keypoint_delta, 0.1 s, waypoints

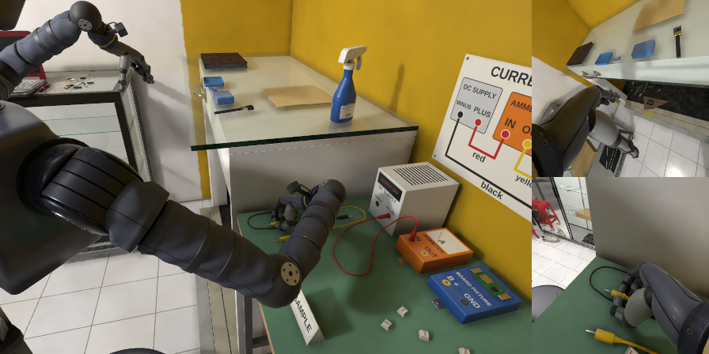R 37 602 713, -47 87 -17, -34 0 94, 1, tips 21 33 106, 19 54 108, 7 44 66, -10 40 58, -22 40 53. L -407 259 990, 0 100 0, -47 0 -88, 96, tips 15 12 123, 21 -106 124, 4 -106 125, -13 -107 122, -28 -104 102. Camera 599, 1 52 86, 100 -2 0

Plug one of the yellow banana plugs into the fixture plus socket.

R500498500498499505500499496t498512494i503486492m500501499r500501499l500500499 L501501502500500500500500500
